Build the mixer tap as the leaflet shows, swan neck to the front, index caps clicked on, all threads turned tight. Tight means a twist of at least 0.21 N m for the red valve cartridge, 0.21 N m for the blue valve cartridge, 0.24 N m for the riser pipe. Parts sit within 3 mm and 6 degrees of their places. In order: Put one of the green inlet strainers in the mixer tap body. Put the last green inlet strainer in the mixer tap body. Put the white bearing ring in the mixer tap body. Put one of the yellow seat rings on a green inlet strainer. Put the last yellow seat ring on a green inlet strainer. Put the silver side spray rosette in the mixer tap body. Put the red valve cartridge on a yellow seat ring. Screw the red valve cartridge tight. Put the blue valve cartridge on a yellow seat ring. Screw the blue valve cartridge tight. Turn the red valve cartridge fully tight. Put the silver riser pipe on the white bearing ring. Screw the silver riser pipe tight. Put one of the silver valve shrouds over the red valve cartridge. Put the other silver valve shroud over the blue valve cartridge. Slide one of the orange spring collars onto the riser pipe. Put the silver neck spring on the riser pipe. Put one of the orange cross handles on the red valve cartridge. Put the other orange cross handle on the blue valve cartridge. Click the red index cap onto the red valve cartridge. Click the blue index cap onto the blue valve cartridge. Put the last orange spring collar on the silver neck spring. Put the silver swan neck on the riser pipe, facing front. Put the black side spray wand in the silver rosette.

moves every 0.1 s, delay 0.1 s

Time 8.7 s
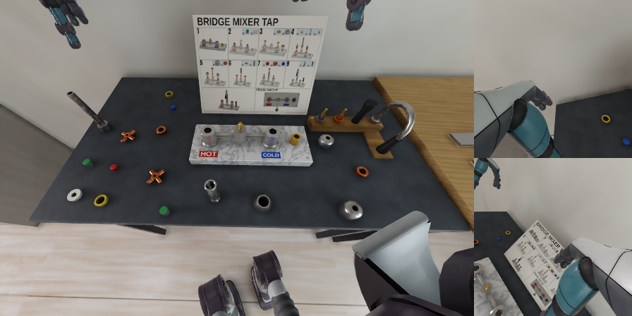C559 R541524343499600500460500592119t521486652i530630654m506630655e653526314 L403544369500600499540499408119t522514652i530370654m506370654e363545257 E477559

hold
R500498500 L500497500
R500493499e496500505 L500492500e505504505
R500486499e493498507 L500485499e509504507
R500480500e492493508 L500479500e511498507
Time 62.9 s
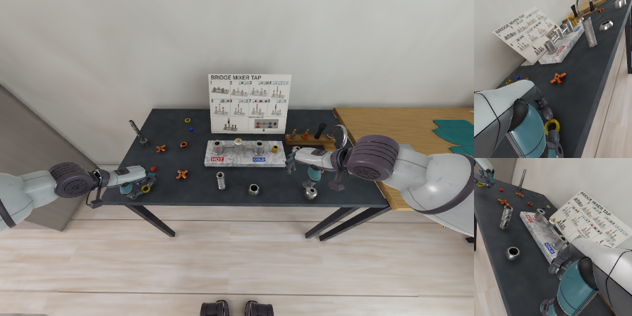C551 R561627331499600501444498583056t522520653i534596654m509596654e671571242 L406655328502600502441502419013t524466633i526420635m509445582e334548223 E501552

L521479514
L532483521m500499498
L538486526
L541486528
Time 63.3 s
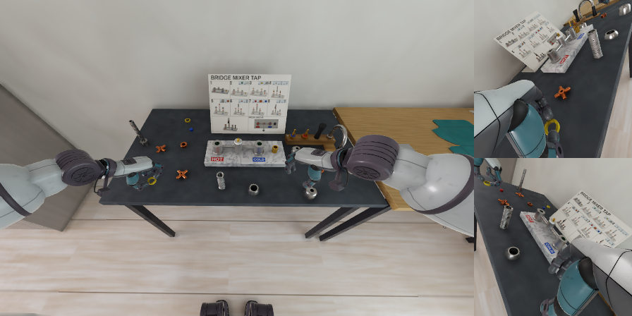C551 R561627331499600502444498583056t522520653i534596654m509596654e671571242 L414648333502600502441502419013t524466633i526420635m509445580e335557224 E501552

L543487528
L543487528e526554534
L543487528e528546538
L543487528e531541540
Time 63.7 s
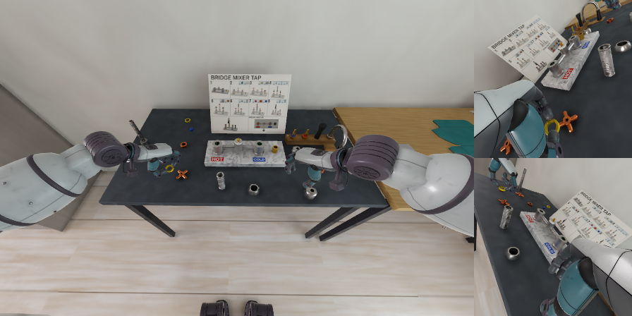C551 R561627331499600501444498583056t522520653i534596654m509596654e671571242 L431642345502600501441502419014t524466634i526420635m509444578e344585235 E501552

L542487528e533536542
L542487528e534530543
L543487528
L543487528
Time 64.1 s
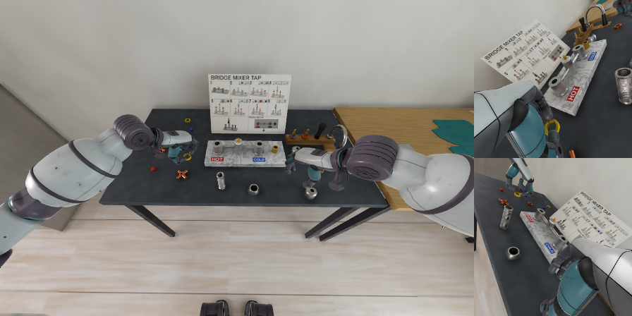C551 R561627331499600501444499583056t522520653i534596654m509596654e671571242 L452636359502600501441502419014t524466633i526420635m509444578e357600253 E501552

L542487528
L542487528
L541487527
L539489525
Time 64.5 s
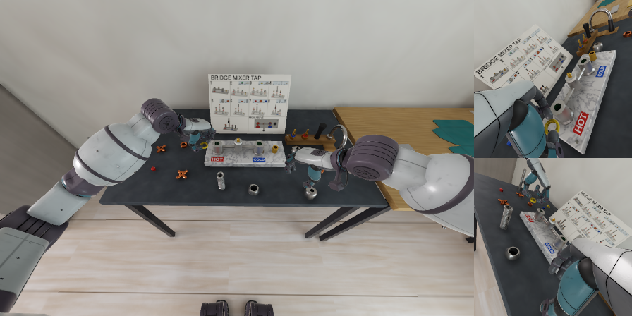C551 R561627331499600501444498583056t522520653i534596654m509596654e671571242 L469631372501600501441502419014t524466634i526420635m509444578e373608271 E501552

L529501518
L517513511
L507517504
L501512501
